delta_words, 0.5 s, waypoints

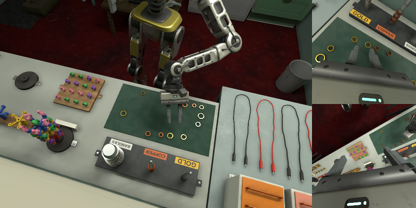R -184 359 570, 0 100 0, 86 0 -51, 110. L 84 694 304, 5 71 -71, -100 0 -8, 32. Base. Camera 759, 1 88 48, 100 -1 0

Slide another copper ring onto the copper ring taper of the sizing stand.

R right 0 tipaway 0 L right 52 down 21 away 89 ccw 8 B500500500
